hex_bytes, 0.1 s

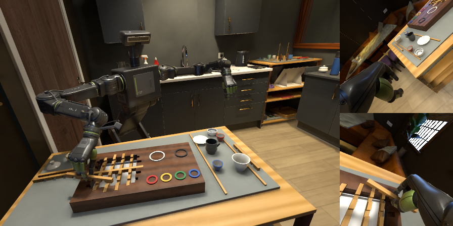R -328 427 473, -5 98 -19, -21 -20 -96, 1, tips 15 36 124, 16 58 126, 7 45 64, -10 42 58, -22 41 52. L 352 357 1052, 4 100 -3, -3 3 100, 14, tips 15 -27 125, 16 -67 126, 6 -44 74, -10 -41 66, -22 -39 59. Base. Camera 536, -3 39 92, 100 7 0

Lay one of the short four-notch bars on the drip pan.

8E47BA81C7CB8286F0FFF800800800800800800800800800800800800800800800800800800800800800DBA800800800800800800800800800800800800800800800800800800
